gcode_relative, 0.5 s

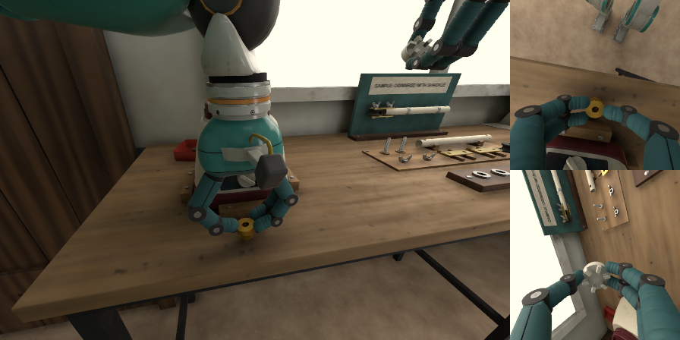R 555 -215 236, 71 4 -71, -71 3 -71, 27, tips 0 -23 145, 12 21 146, -12 22 146. L 389 34 22, 1 -2 -100, -39 92 -2, 17, tips 0 19 130, 12 -14 131, -12 -16 131. Base. Head 4 27. Camera 191 7 206, 89 7 -45, 8 -100 0

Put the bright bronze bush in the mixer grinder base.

T1 G91 G1 X0.0 Y0.0 Z0.0 A0.0 B0.0 C0.0 S12.4
T1 M100 (thumb) 0.0 1.1 -0.3
T2 G91 G1 X1.5 Y0.1 Z94.7 A-0.1 B0.3 C0.5 S2.0
T2 M100 (thumb) 0.0 -1.0 -0.3
T2 M100 (index) 0.0 1.0 0.1
T2 M100 (middle) 0.0 1.1 -0.2
